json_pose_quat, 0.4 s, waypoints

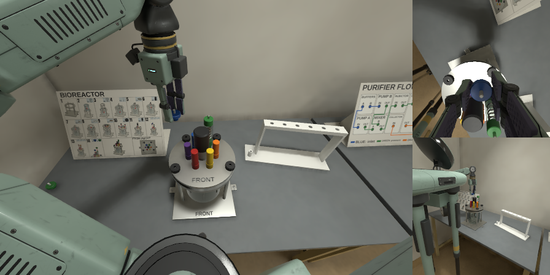R 578 -65 1118, 1 0 -100, 76 -65 1, 30. Base. Head -21 45. Camera 232 -29 1352, 67 -25 -70, -35 -94 0
{"arm": {"position": [0.578, -0.065, 1.118], "rotation": [0.001, 0.909, 0.416, 0.005], "gripper": 0.030}, "base": [0.000, 0.000, 0.000], "head": [-0.361, 0.778]}

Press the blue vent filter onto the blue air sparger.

{"arm": {"position": [0.552, -0.106, 1.113], "rotation": [0.000, 0.898, 0.441, 0.000], "gripper": 0.000}, "head": [-0.360, 0.778]}
